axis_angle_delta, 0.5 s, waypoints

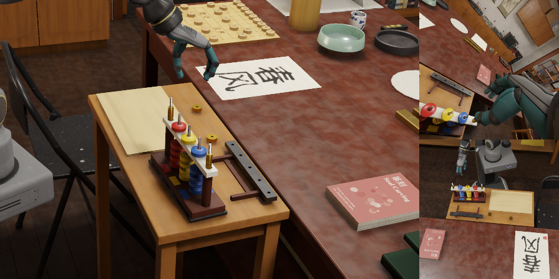R 401 -290 301, 0 -5 -100, 76 -65 3, 40, tips 13 13 105, 20 66 105, 5 66 106. Base. Camera -472 -1236 944, 60 60 -53, 74 -67 6

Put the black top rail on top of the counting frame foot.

position: 8.6 -0.4 0.8; rotation: -0.16 0.16 0.97 11.0; gripper: 4.0; thumb: 0.0 0.1 0.0; index: 0.0 0.0 0.0; middle: 0.0 0.0 0.0
base: 0.0 0.0 0.0
